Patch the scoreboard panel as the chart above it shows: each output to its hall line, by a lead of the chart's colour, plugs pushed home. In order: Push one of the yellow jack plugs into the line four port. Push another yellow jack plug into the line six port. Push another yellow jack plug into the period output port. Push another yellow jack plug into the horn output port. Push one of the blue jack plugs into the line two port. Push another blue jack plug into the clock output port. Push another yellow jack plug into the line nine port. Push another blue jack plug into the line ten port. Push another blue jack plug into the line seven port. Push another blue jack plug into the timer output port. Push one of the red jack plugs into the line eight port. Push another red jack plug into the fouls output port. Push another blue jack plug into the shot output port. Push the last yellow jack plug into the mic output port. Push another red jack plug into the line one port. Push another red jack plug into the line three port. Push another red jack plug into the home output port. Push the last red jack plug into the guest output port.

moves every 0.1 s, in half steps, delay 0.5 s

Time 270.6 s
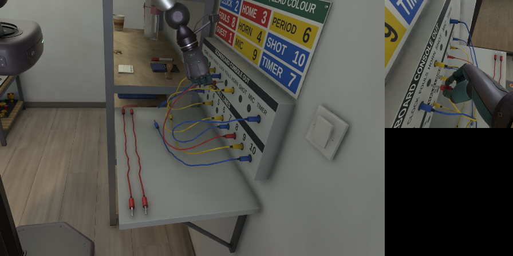C530 R530582470546573551521547414001t515535624i517559626m507545562r490543555l478542551e434472473

R499498496
hold
hold
hold
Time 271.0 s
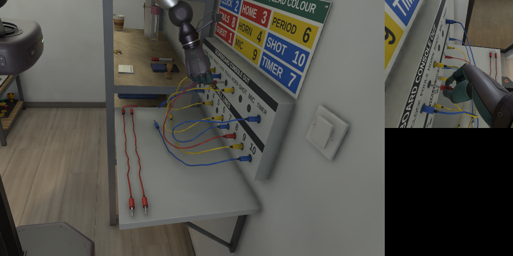C530 R531582470547575546513546412001t515535624i517559626m507545562r490543555l478542551e433475477

R506500498501502497500
R510500498500502496500
R515500500
R515500500
hold
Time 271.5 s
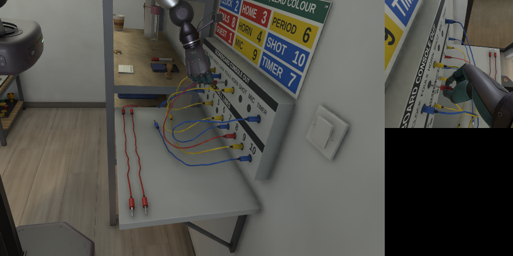C530 R531582470547575547513547412001t515535624i517559626m507545562r490543555l478542551e433475477

hold
R499498498
hold
hold
